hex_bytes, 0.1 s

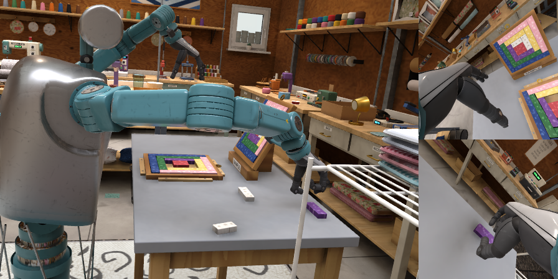R 306 369 999, 0 100 0, 96 0 28, 20, tips 16 22 106, 17 71 107, 6 43 74. L -71 99 1414, 0 100 0, -88 0 -48, 96, tips 15 12 123, 21 -106 124, 4 -106 125. Base. Camera 411, 2 23 97, 100 -8 0

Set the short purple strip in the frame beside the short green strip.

7AE83C8378077F584BCA4800800800800800800800800800800800800800800800000800800800800800800800800800800800800
